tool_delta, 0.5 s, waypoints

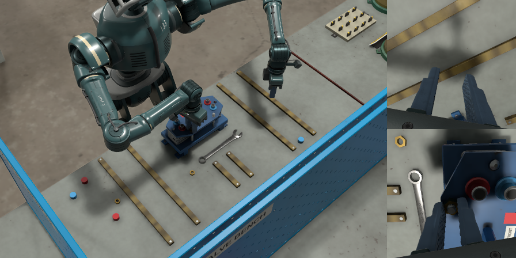R -11 1416 1086, 0 100 0, -78 0 62, 17. L 307 1402 1257, 0 100 0, -1 0 -100, 31. Base. Camera 2364, 0 80 61, 100 0 0

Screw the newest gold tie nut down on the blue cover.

R500500494500500495515 L500500500
